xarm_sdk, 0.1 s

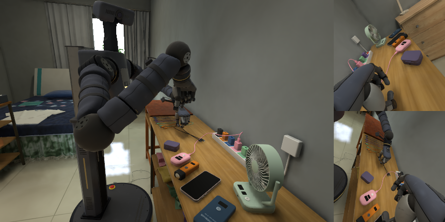R 401 -271 273, 0 0 -100, 29 96 0, 35, tips 15 13 111, 15 81 112, 7 44 75, -10 40 66, -21 39 59. L 425 69 62, -1 -19 -98, -44 88 -17, 6, tips 18 -32 107, 18 -62 108, 6 -43 74, -10 -40 67, -22 -39 60. Base. Camera 377 -883 442, -4 96 -28, 100 5 3
right.set_servo_cartesian([400.8, -270.8, 272.9, -179.8, -0.1, 162.9])
right.set_gripper_position(309)
right.move_thumb(15.2, 12.5, 110.5)
right.move_index(14.9, 81.4, 111.7)
right.move_middle(6.6, 43.5, 74.5)
right.move_ring(-10.1, 40.1, 66.2)
right.move_little(-21.1, 38.9, 59.2)
left.set_servo_cartesian([425.4, 69.0, 62.0, -170.1, -5.2, -154.1])
left.set_gripper_position(54)
left.move_thumb(17.7, -31.7, 106.7)
left.move_index(17.8, -62.2, 107.6)
left.move_middle(6.3, -43.4, 74.4)
left.move_ring(-9.9, -40.0, 66.5)
left.move_little(-21.6, -39.0, 60.0)
base.move(0.0, 0.0, 0.0)

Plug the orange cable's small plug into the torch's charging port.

right.set_servo_cartesian([400.7, -270.8, 273.0, -179.8, -0.1, 162.9])
right.set_gripper_position(313)
right.move_thumb(15.1, 12.3, 110.6)
right.move_index(14.7, 81.3, 111.7)
right.move_middle(6.4, 44.0, 73.9)
right.move_ring(-10.2, 40.0, 65.6)
right.move_little(-20.7, 39.0, 59.2)
left.set_servo_cartesian([398.2, 112.6, 52.1, -172.8, -6.8, -154.8])
left.set_gripper_position(57)
left.move_thumb(17.7, -31.4, 106.8)
left.move_index(18.4, -62.6, 108.1)
left.move_middle(6.2, -43.3, 74.3)
left.move_ring(-9.9, -40.1, 65.9)
left.move_little(-21.4, -39.4, 59.3)
